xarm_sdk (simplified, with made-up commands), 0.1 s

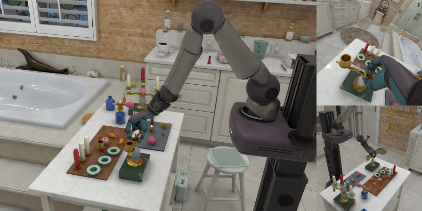R 523 44 977, 3 25 -97, 100 -4 2, 17, tips 15 32 124, 24 63 126, 6 63 125, -10 42 56, -22 42 51. Base. Camera 311 981 1602, 12 -89 -44, -99 -15 4
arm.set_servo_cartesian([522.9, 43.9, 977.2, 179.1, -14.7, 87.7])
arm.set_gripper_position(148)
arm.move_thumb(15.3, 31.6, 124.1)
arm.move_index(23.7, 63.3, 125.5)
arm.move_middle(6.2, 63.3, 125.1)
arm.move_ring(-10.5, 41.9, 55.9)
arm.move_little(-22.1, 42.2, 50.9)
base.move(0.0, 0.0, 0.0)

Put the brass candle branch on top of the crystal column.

arm.set_servo_cartesian([523.3, 43.6, 971.6, 179.1, -14.7, 87.7])
arm.set_gripper_position(16)
arm.move_thumb(17.2, 50.3, 117.6)
arm.move_index(22.6, 52.7, 122.4)
arm.move_middle(6.3, 53.9, 121.4)
arm.move_ring(-10.7, 42.2, 55.8)
arm.move_little(-21.7, 42.2, 50.7)
